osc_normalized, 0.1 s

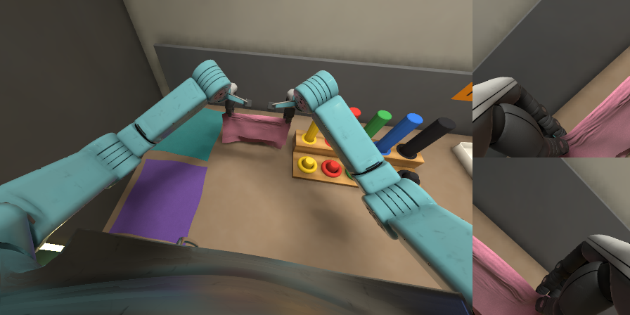R 580 -95 971, 5 0 -100, 100 -2 5, 0, tips 14 36 124, 21 49 125, 4 51 124. L 584 101 971, 5 0 -100, -100 2 -5, 0, tips 15 -36 125, 21 -49 125, 5 -47 126. Base. Head 9 57. Camera 117 10 1413, 53 8 -84, 15 -99 0

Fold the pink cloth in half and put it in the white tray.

[-0.068, 0.002, 0.035, 0.005, -0.019, 0.005, 1.00, 0.000, 0.000, 0.000, 0.000, 0.000, 0.000, 0.000, 0.000, 0.000, -0.065, 0.001, 0.034, -0.007, -0.021, 0.010, 0.99, 0.000, 0.000, 0.000, 0.000, 0.000, 0.000, 0.000, 0.000, 0.000, 0.000, 0.000, 0.000, 0.000, 0.000]
